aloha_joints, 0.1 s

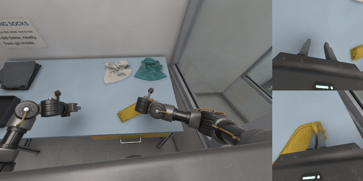R joints 30 17 -73 90 5 -93 79, 500 -142 887, 45 -34 -82, -34 -92 19, 5. L joints 11 35 -14 100 -66 -53 87, 497 334 920, 42 -9 -90, -3 -100 8, 44. Torso joints 940. Base. Head -6 56. Camera 121 -7 1624, 55 -6 -83, -10 -99 0
[0.195, 0.605, -0.238, 1.746, -1.154, -0.927, 1.524, 0.40, 0.524, 0.299, -1.272, 1.574, 0.088, -1.628, 1.383, 0.05, 0.940, 0.000, 0.000, 0.000, -0.104, 0.979]

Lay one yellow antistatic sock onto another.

[0.195, 0.605, -0.238, 1.745, -1.153, -0.926, 1.522, 0.40, 0.556, 0.236, -1.317, 1.483, 0.079, -1.664, 1.390, 0.04, 0.940, 0.000, 0.000, 0.000, -0.104, 0.979]
